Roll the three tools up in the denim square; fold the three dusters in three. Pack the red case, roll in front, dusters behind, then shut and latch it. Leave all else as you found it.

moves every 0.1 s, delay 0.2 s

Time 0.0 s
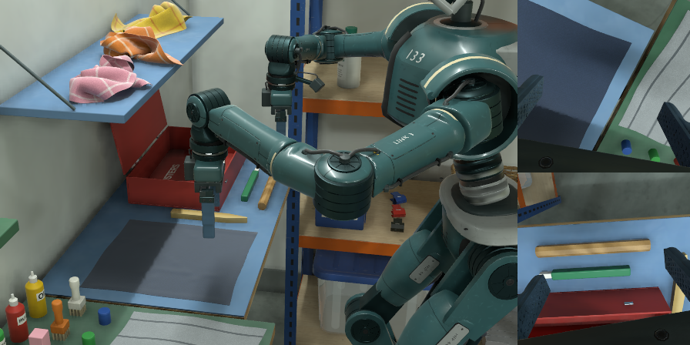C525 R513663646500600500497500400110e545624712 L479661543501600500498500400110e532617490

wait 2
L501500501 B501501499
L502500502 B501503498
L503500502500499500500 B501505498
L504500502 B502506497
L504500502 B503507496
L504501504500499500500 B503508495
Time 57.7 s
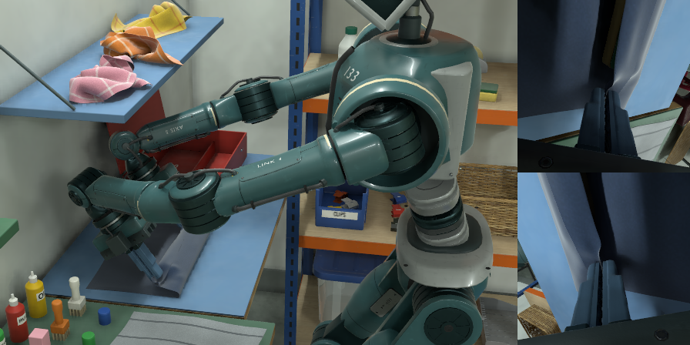C525 R460694601556582490419557515002e499632626 L452694547556582489581443485002e478632506

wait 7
R500500500500500500511 L499500500500500500511
R499500500500500500524 L498500501500500500524
R499499500 L499499501
R499498500500500500516 L499498500500500500515
R499494500501500503500 L499494500501500504500
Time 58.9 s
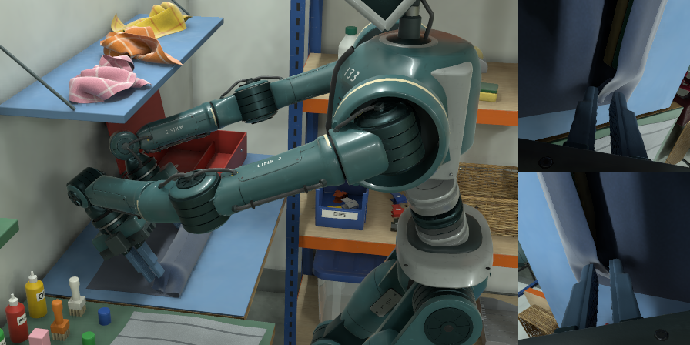C525 R459694601556582490419557515017e499632625 L452694547556582490581443485018e478631507

R500490499501500507507 L499490502502500507507
R501486499501500509500 L500486502502500509500
R501485498501500510509 L501485502502500509510
R501487496499501513500 L502487503505499511500
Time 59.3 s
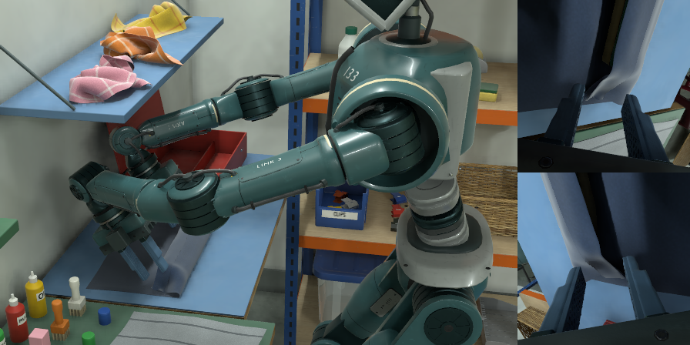C525 R459691600550586491416551515041e500632635 L451691548550586491585449484040e477630500

R503489495497502515511 L504490504509498513512
R507491494496502517500 L508491504511498514500
R510492493496502517512 L512492503511498515512
R513492492495502517500 L515492503510498515500
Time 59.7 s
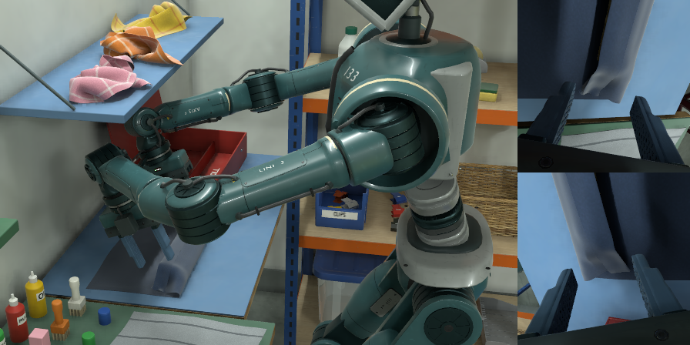C525 R460685599531594488407532516060e506633650 L453685549533594500593468482060e479628486

R515493491495502516500 L516493503510498513500
R510496494497501510500 L510496503506499507500
L503499501502500502500
hold
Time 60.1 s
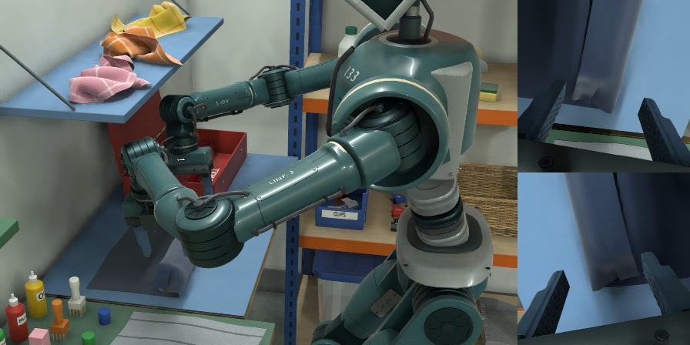C525 R465682596508598482402511518070e512635659 L458682550513598514598489482070e484628475

R500500500
R500500498499500500493 L501501502501500500493
R500506491497500503500 L504507510504500501500
R499513485494500506486 L506513517508500503489
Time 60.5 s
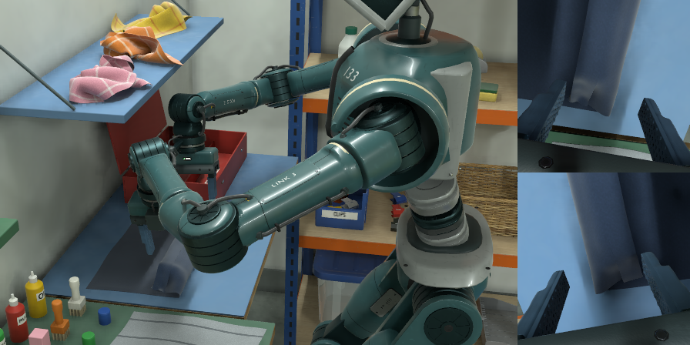C525 R466682595505598481402509518070e513635661 L459682550511598516598491482070e485629474

R499516484492501507500 L505515517510500504500
R499514488492501507500 L503514512509499504500
R499513494 L502514507506499502500
R500513498 L501513502
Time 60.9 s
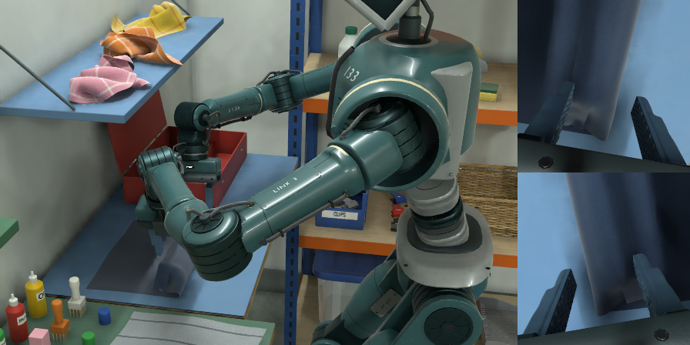C525 R465687590498596474402503518056e515639661 L461687556508596525598497481056e486632473

R500513499 L500513500
R500513500 L500512500
R500512500 L500512500
R500511500 L500511500
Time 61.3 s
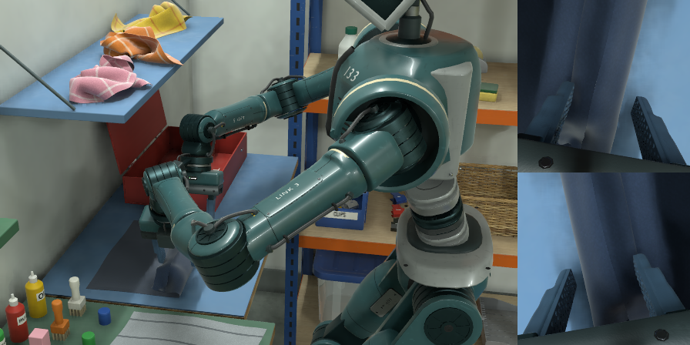C525 R465693588495595470402500518056e517643661 L461693558506595530598500482056e488636472

R500510500 L500510500
R500508500 L500508500
R500505500 L500505500
hold
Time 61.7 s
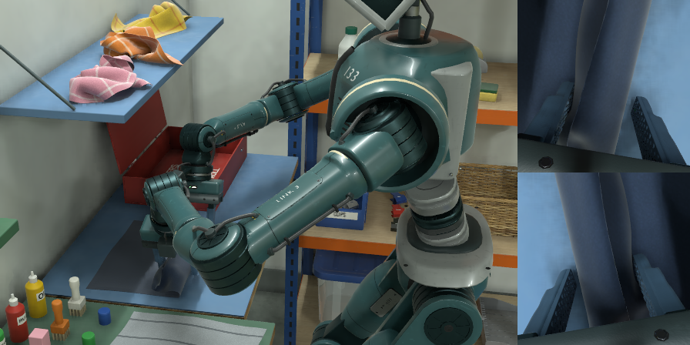C525 R465698588495595470402500518056e518644660 L461698558506595530598500482056e489638473

hold
hold
R500500501500500500494 L500500500500500500494
hold
R500500500500500500494 L500500500500500500494
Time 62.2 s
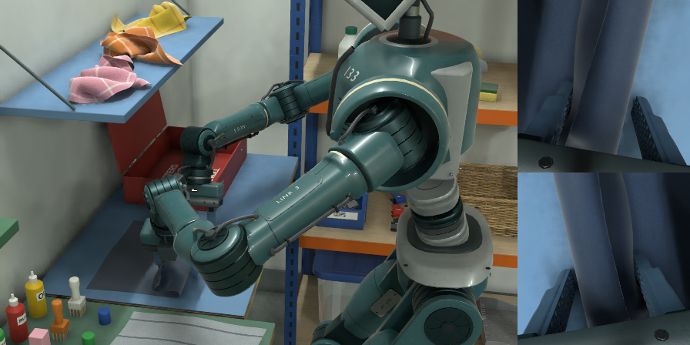C525 R465699588495595470402500518056e518645660 L461699558506595530598500482056e489638473

R500500500500500500494
R500500500500500500494 L500500499500500500494
R500500500500500500494
L500500500500501500494
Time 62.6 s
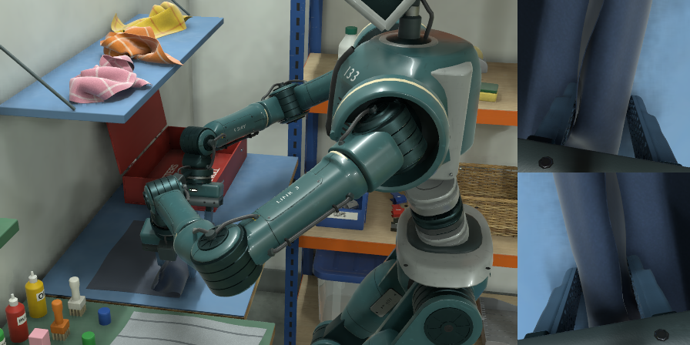C525 R465699589495595470402500518044e519645660 L461699558506595530598500482046e489638473

R500500500500500500494
R500500500 L500500500500500500494
R500500500500500500494
L501501500500500500494
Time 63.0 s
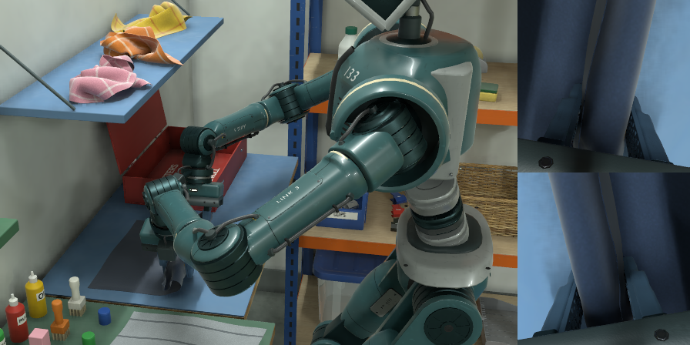C525 R465699589495595470402500518034e519645660 L461699558506595530598500482034e489638473

R500501500500500500494
L501502500500500500494
hold
R499501500500500500494 L500502500500500500494
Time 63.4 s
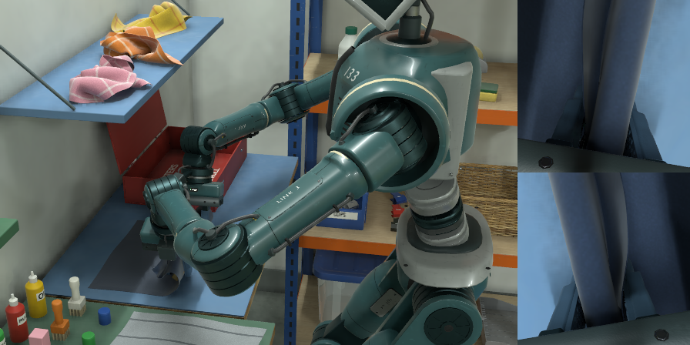C525 R465699588495595470402500518028e519645660 L461698558505595531598500482029e489638473

hold
hold
hold
hold
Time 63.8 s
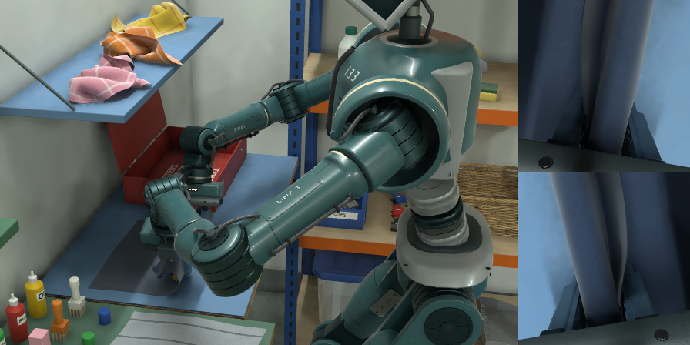C525 R465699588495595470402500517027e518645660 L461698558505595531598501482028e489638473

R502498499498501493500 L503499500498500492500
R504495497497501485500 L506496500496500484500
R505494497497500482494 L506495501496500482494
R506493496496500483500 L507494502497501483500
R506494496496500484500 L507494502498501484500
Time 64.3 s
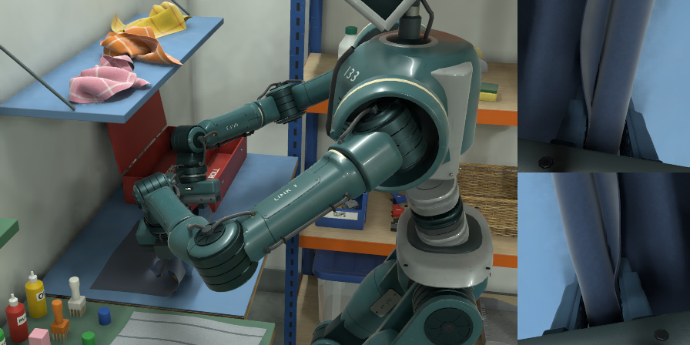C525 R467698588509594468403515518025e517644658 L463698557519594527597485483025e488638476

R506494496496500486500 L507495502498500485500
R506495496497500487500 L508496501498500486500
R507496496497500487500 L508496501498500487500
R507496496497500487500 L508496501498500487500
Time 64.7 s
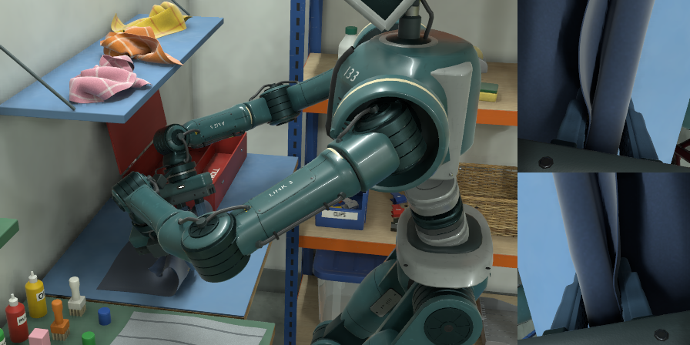C525 R470695588533587463410541517024e512643652 L466695557543587523590459484025e485638483

R507497496497500487500 L508497501498500486500
R507497496497500487500 L508497501498500486500
R507497496496500487500 L509497501497500487500
R508497496497500487500 L509497501497500487500
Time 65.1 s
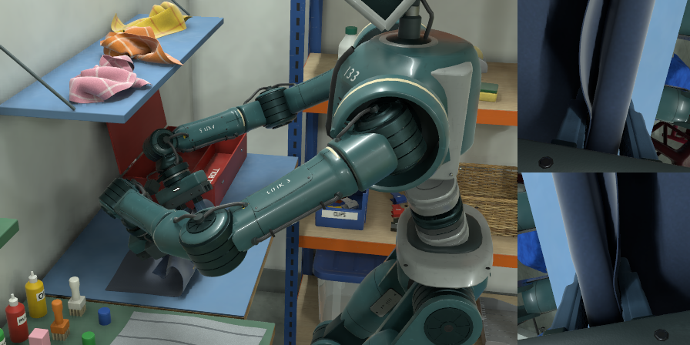C525 R473694587548579461419557515024e510643648 L469694557559578521581443485025e484639487

R508497495497501486500 L509498501498500486500
R508497496497500486500 L509498501498500486500
R508497496497500488500 L509498501498500488500
R505498496498500493500 L506498501499500493500
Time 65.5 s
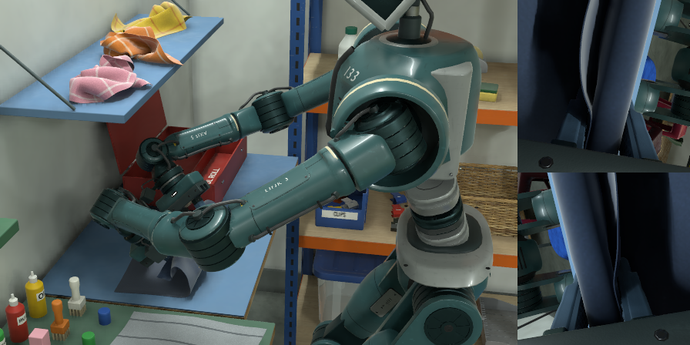C525 R476693586563566458433573513024e508644642 L472693556574565518568427488025e483640493

hold
hold
hold
R500499500499501500510
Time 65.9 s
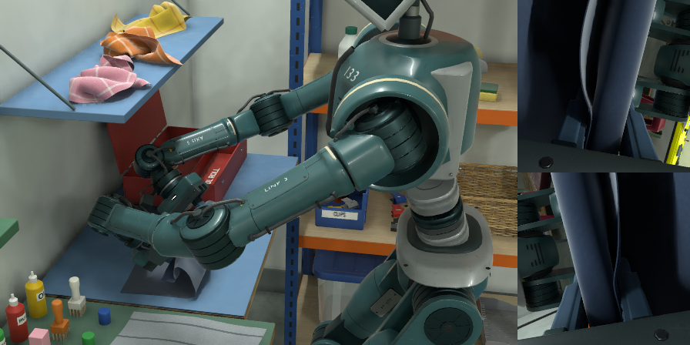C525 R478693586568559457439579511024e507644639 L474693556579559517561421489025e483641496

R500499501499501500516 L501500502
R500499502
R499499503500500500513
R495497503501500503500
R492494502501500507508
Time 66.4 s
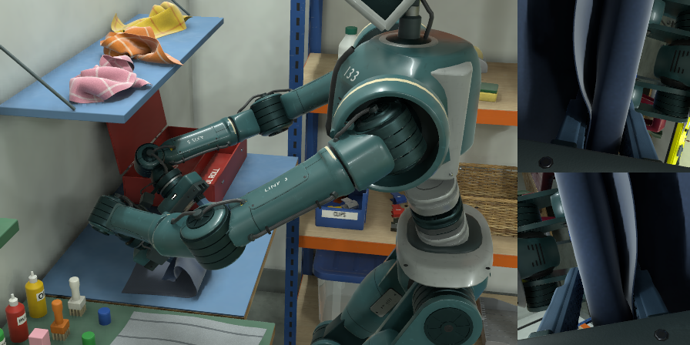C525 R478692587568559456439579511040e508645640 L474693556579559517561421489025e483642496

R490492502501500508500
R491491502502500508505
R494493501502500511500
R497496500502500514505
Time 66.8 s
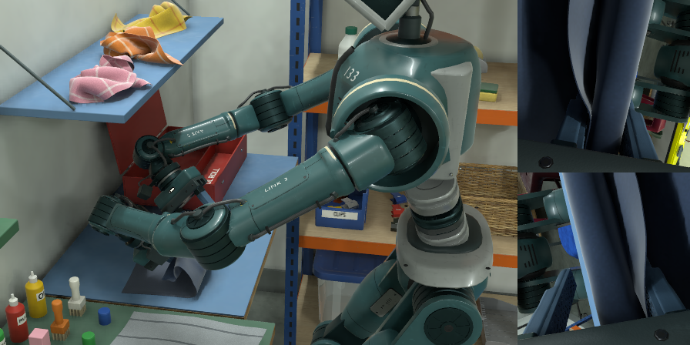C525 R475690588563564457433574512056e507643642 L474693556579559517561422489025e483642496

R499498500503500515500
R500498500503500515506
R501498500503500515500
R501499500503500515505
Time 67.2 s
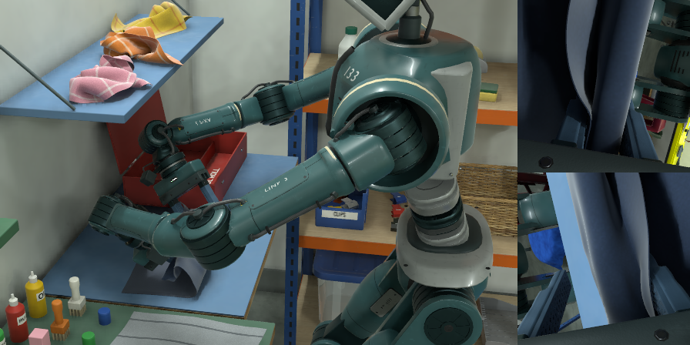C525 R473688588549577460420559515067e510641649 L474693556579559517561422489025e483642496

R501500500502500514500
R501500500502500515500
R501501500503500516500
R501502500504500517500
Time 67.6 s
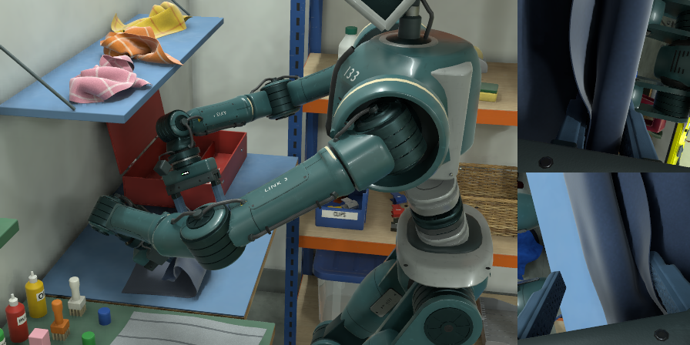C525 R473687588530588463409538517078e513641657 L474693556579559517561422489025e483642496

R501502500503500517500
R501502500503500517500
R502502500503500518500
R502503499503500518500
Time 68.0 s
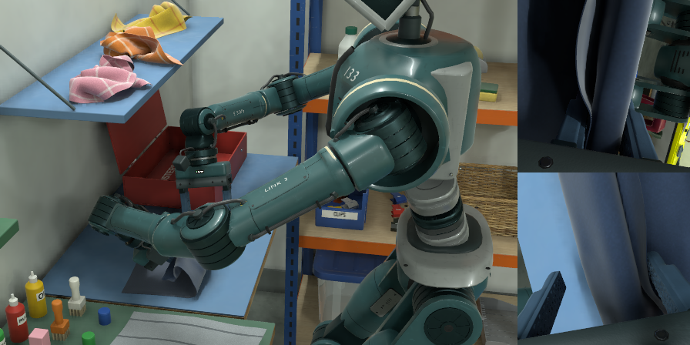C525 R474688588506594468402513518078e518641663 L474693556579559517561422489025e483642496

R500503500503500517500
R499502500503500517495
R499502500503500518500
R498503500504500518494
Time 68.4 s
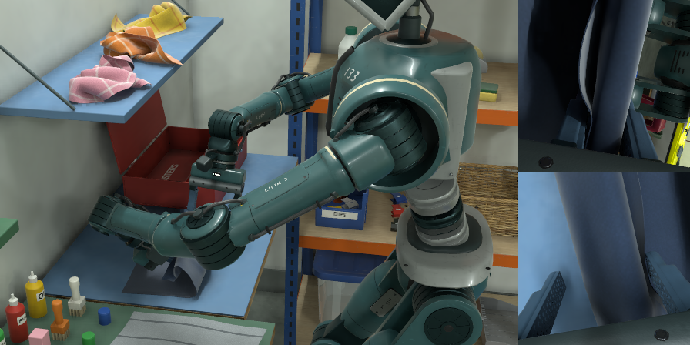C525 R474689588480594472403485518078e523642667 L474693556579559517561422489025e483642496

R497503500504500518497
R497503500503500517495e509506503
R498503501502500515500
R498502499502500514500e496492503
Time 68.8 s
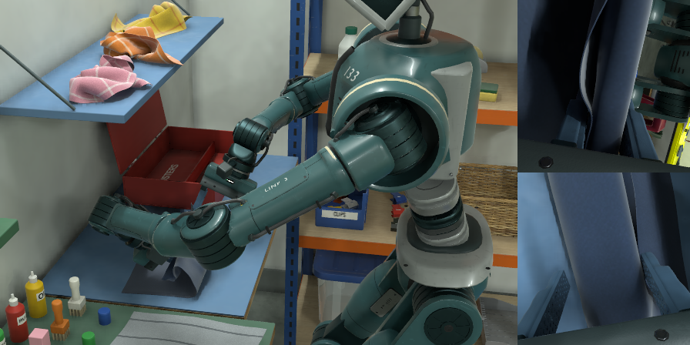C525 R473690588455587477411458516070e527645669 L474693556579559517561422489025e483642496

R498503500502501511500e480472504 L500500500500500499500
R499502501501500506500e483474503
hold
R501501501500500500500
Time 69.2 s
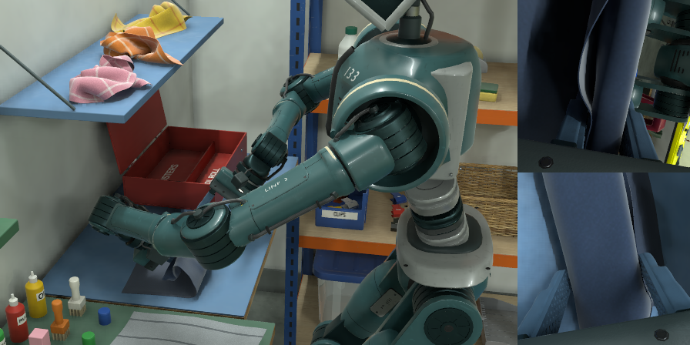C525 R472691588438576480421440515066e525641671 L474693556579559517561421489025e483642496

hold
hold
hold
hold
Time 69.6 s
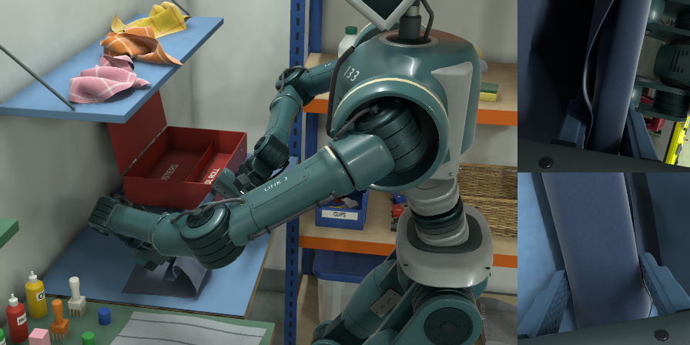C525 R472692588437575480423438514066e524638671 L474693556579558516560421489025e483642497

hold
R499500500500500500496
R499501500e497497499
R499501500500500500496e496496499
R499501500500500500496e497497499
R500501500500500500496
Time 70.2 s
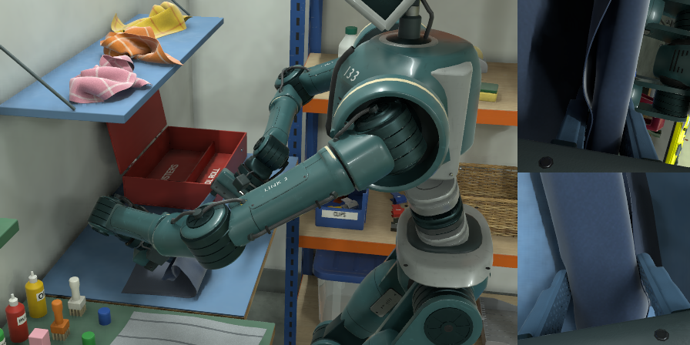C525 R472692588437575480422438514061e523637671 L474693556579559517560421489025e483642496

R500500500500500500496
hold
R499500500500500500497
hold
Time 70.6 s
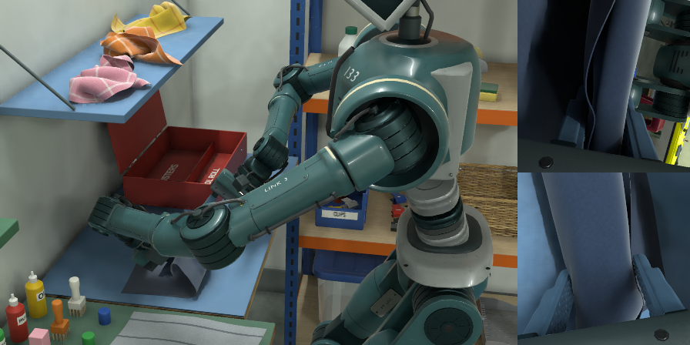C525 R472692588437575480422439514056e522637671 L474693556579559517561421489025e483642496

hold
R500500500500500500496
hold
R500500500500500500496
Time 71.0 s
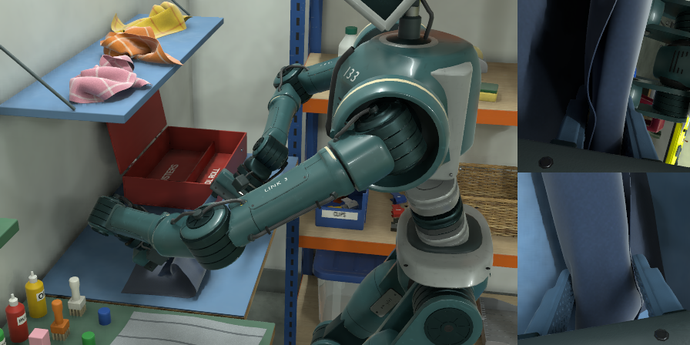C525 R472692588437575480422439514052e522637671 L474693556579559517561421490025e483642496

hold
R500500500500500500496
hold
R500500500500500500496
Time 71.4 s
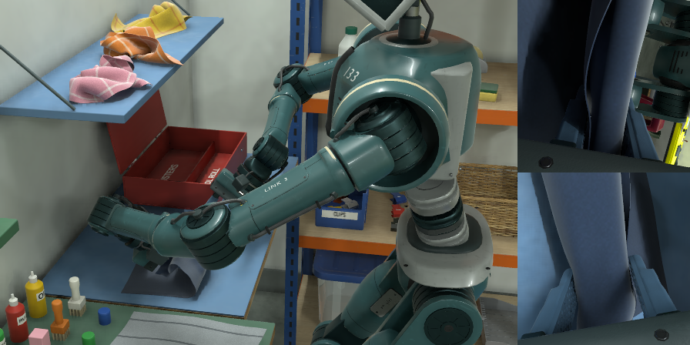C525 R472692588437575480422439514047e522637671 L474693556579558517560421489025e483642496

hold
R499500499500500500496
hold
R500500500500500501496
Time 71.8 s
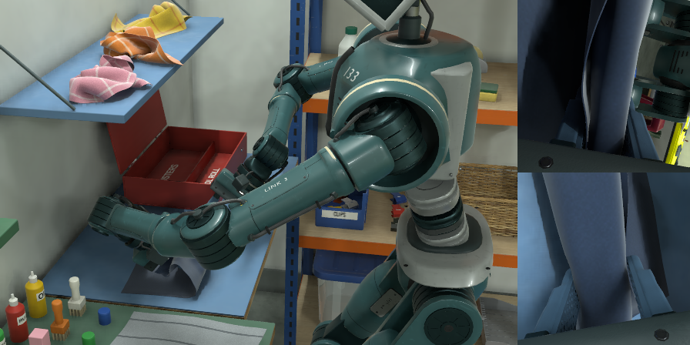C525 R472692588437575480422439515044e522637671 L474693556579559517561421490026e483642496

R500500500
R500500500500500500496 L500500501500501500504
hold
R500500499500500500497
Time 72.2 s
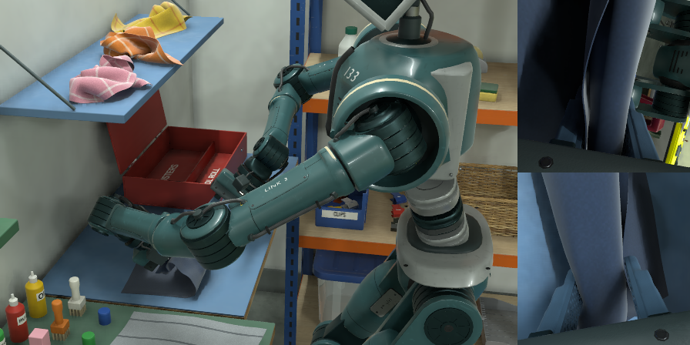C525 R472692588437575480422438514038e523637671 L474693556579559517560421489026e483642496

L501499500501500500500
hold
hold
hold
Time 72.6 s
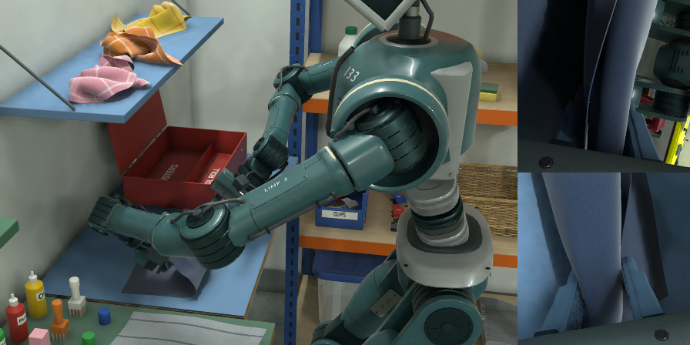C525 R472692588437575480422439514035e522637671 L474693556579559517561421489026e483642497

hold
R499500500
hold
hold
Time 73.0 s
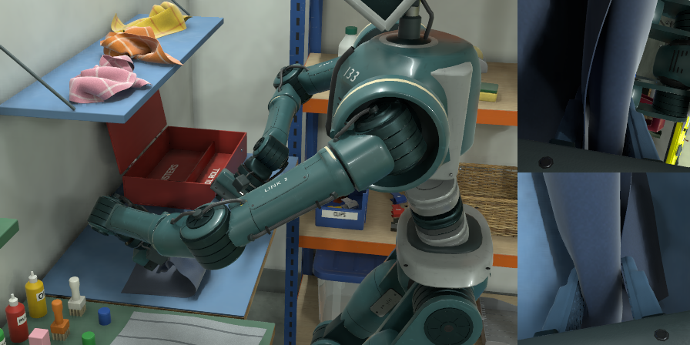C525 R472692588437575480422439514034e522637671 L474693556579558517560421489026e483642496

R500500500
hold
hold
hold
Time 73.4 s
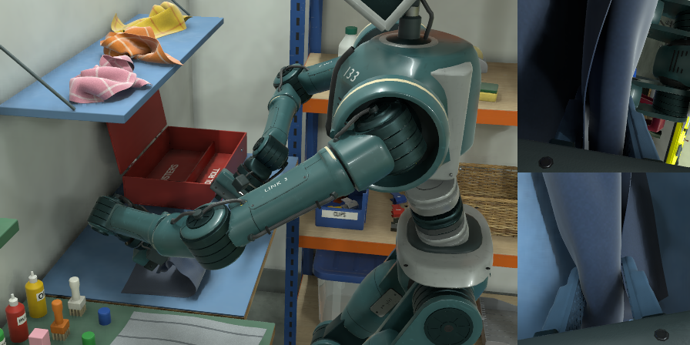C525 R472692588437575480422439514035e522637671 L474693556579558517560421489026e483642496

hold
hold
hold
hold
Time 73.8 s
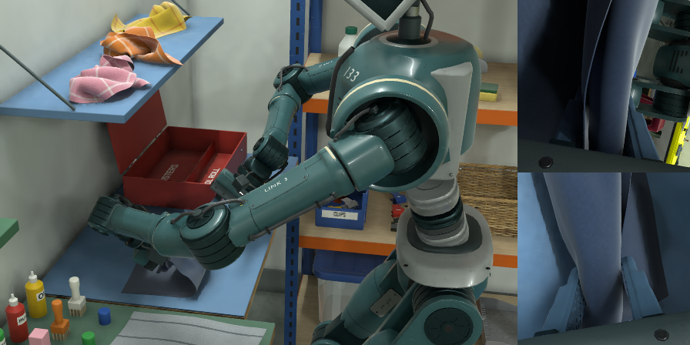C525 R472692588437575480422439514034e522637671 L474693556579558517560421489026e483642496

hold
hold
hold
hold
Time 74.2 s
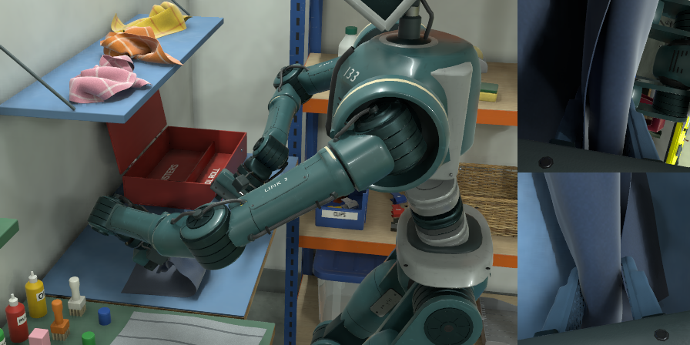C525 R472692588437575480422439514034e522637671 L474693556579558517560421489026e483642496

hold
hold
hold
hold
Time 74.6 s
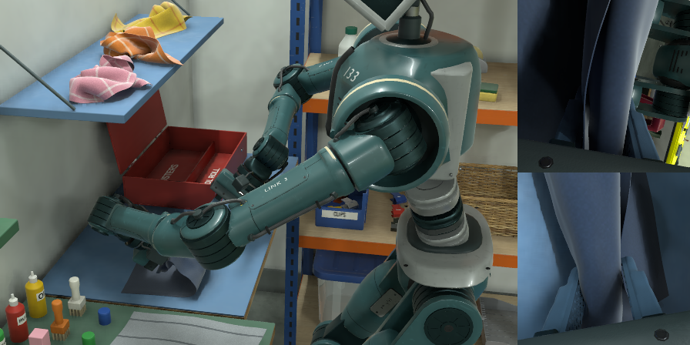C525 R472692588437575480422439514034e522637671 L474693556579558517560421489026e483642496

hold
hold
hold
hold
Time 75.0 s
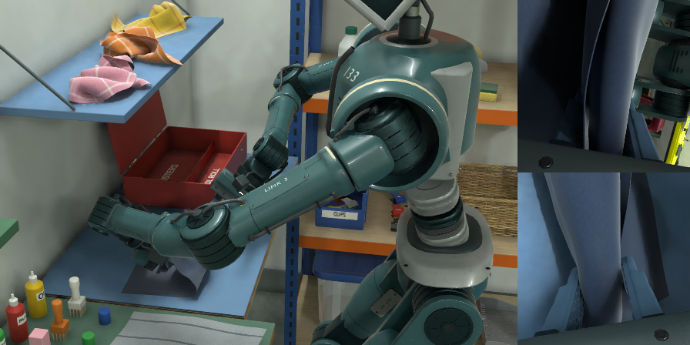C525 R472692588437575480422439514034e522637671 L474693556579558517560421489026e483642496

hold
hold
hold
hold
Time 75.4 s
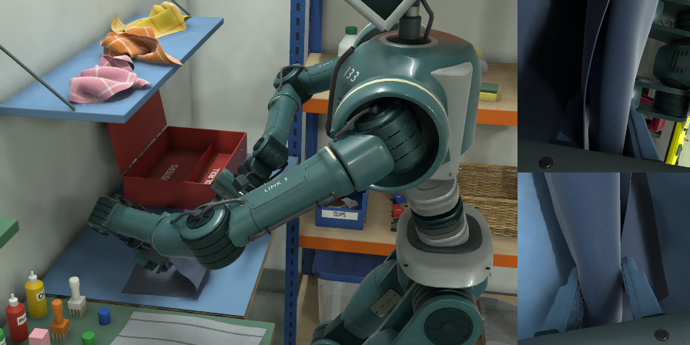C525 R472692588437575480422439514034e522637671 L474693556579558517560421489026e483642496

hold
hold
hold
hold
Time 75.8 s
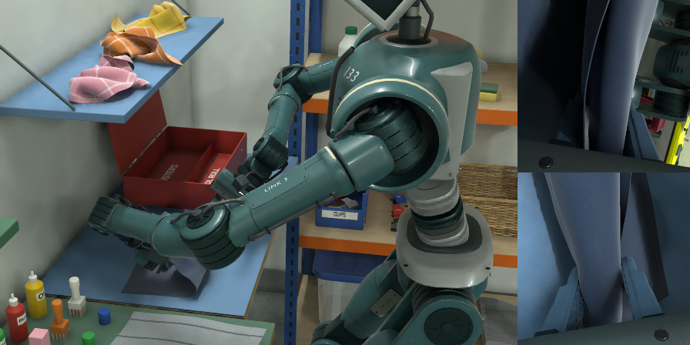C525 R472692588437575480422439514034e522637671 L474693556579558517560421489026e483642496

hold
hold
hold
hold
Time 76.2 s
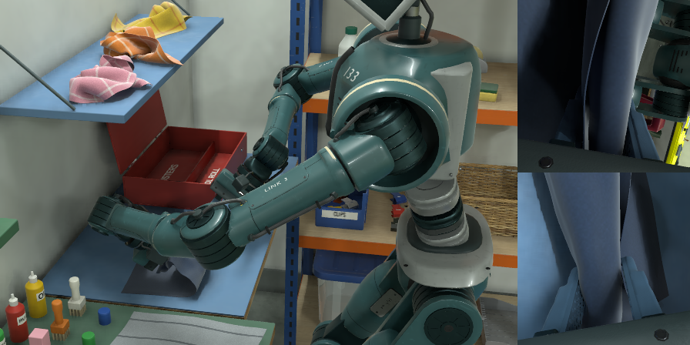C525 R472692588437575480422439514034e522637671 L474693556579558517560421489026e483642496

hold
hold
hold
hold
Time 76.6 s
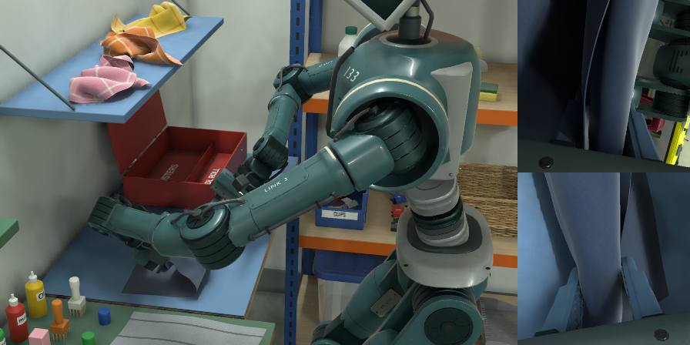C525 R472692588437575480422439514034e522637671 L474692556579558517560421489026e483642496

hold
hold
hold
hold
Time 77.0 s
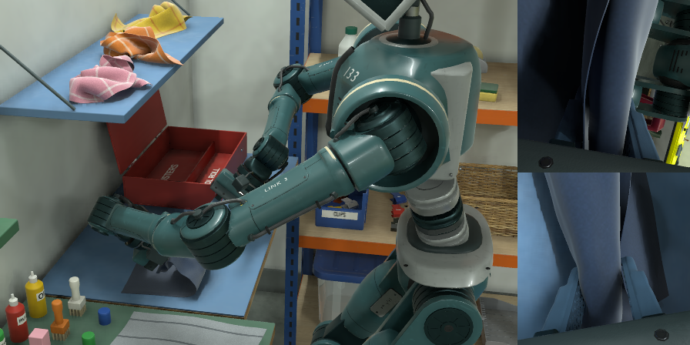C525 R472692588437575480422439514034e522637671 L474693556579558517560421489026e483642496

hold
L500500499500500500510
L499500497500500500516
L498500497
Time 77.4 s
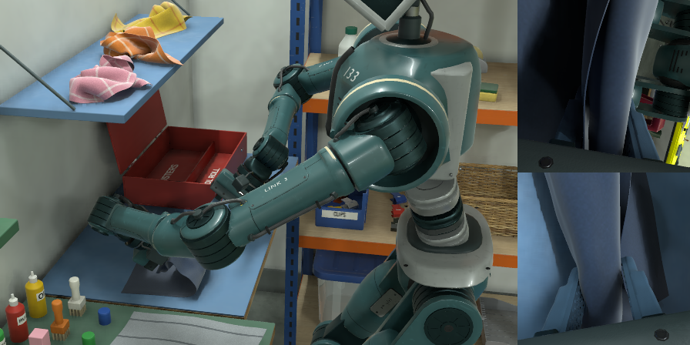C525 R472692588437575480422439514034e522637671 L474692556579558517560421489032e483642496

L497498498500500501509
L495495500500500504500
L491493501501500506507
L490491502502500507500
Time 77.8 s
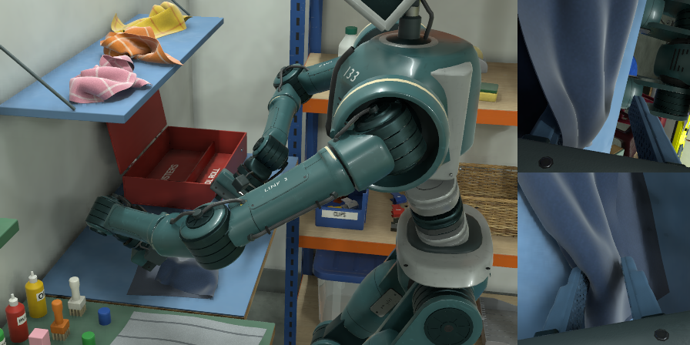C525 R472692588437575480422439514034e522637671 L473692555578560517562423489050e483641495

R500501500500500499500 L490492502502500509506
R501502500499500494500 L493497501502500512500
R502503500498500488500 L497501501503500515506
R502505500498500485500 L500502500503500517500
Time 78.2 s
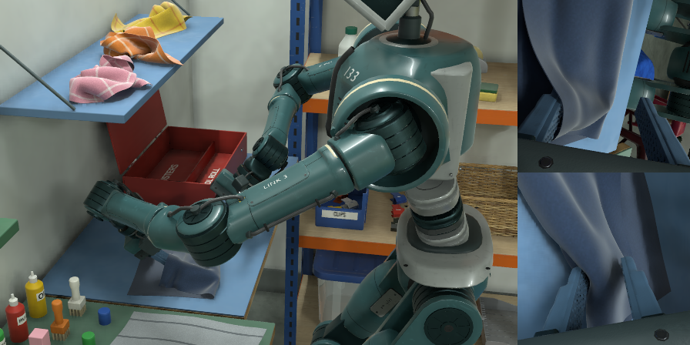C525 R472693588438576480421440515034e522637671 L469689556570569518571431487064e482638493

R502506500497500485500 L501502500503500517506
R501506500497500485500 L501502500504500517500
R502506500497500485500 L501503500504500516500
R502505499497500486500 L501504499503500516500
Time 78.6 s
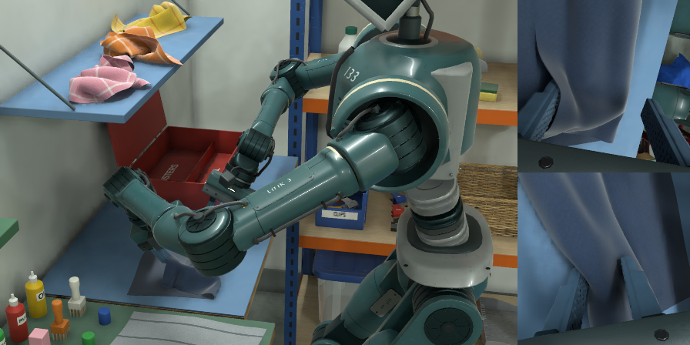C525 R473695588456587477410459517034e520633671 L469690556550584522586452484076e484637484

R502505499498500487500 L502507499503500516496
R502508500498500486500 L503510499504500516500
R502511500498500485500 L502513500504500516495
R504513500498500485500 L501513500503500516500
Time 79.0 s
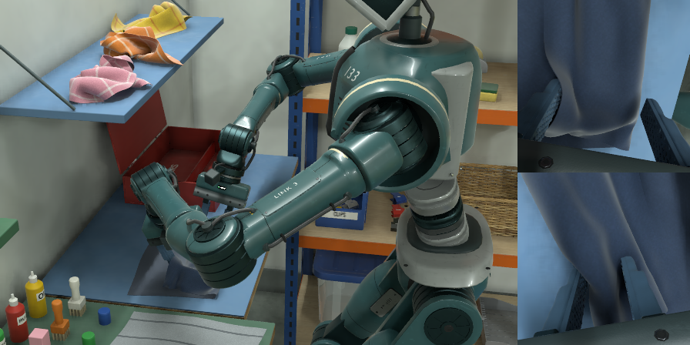C525 R473696588474593473404479518034e518631669 L470692556528592526596476483072e487636475

R504512500497499486500e494501493 L499511500503500515500
R502501499498499492500 L500507500502500509497
R501499500500500497500 L501505500
L500505500500500500497
